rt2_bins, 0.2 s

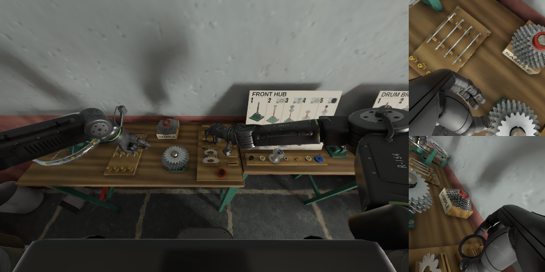R 512 -26 966, 20 27 -94, 66 67 33, 24, tips 13 15 104, 13 65 105, 6 37 56, -8 34 50, -18 34 45. L 445 241 1007, 5 -76 -65, -27 -64 72, 18, tips 12 -24 104, 20 -55 106, 5 -55 105, -9 -34 55, -18 -33 50. Base. Head 0 52. Camera 129 1 1475, 61 0 -79, 0 -100 0

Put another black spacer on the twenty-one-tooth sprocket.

0 118 143 130 150 152 106 225 128 128 128 128 128 128 128 128 128 128 128 128 128 128 128 128 128 128 128 128 128 198 128 128 128 128 128 128 128 128 128 128 128 128 128 128 128 128 128 128 128 128
